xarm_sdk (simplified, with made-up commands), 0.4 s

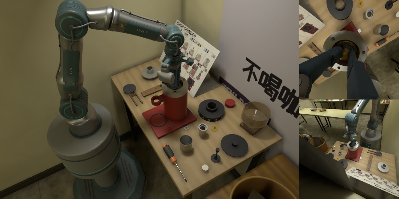R 497 -82 240, -2 -3 -100, -69 -72 3, 21. Base. Camera 206 -814 980, 15 67 -73, 94 -32 -10
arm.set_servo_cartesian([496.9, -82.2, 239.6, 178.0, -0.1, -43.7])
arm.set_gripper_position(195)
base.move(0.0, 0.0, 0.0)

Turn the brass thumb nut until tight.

arm.set_servo_cartesian([495.0, -79.1, 239.4, 178.4, 0.0, -62.3])
arm.set_gripper_position(119)
base.move(0.0, 0.2, 0.0)
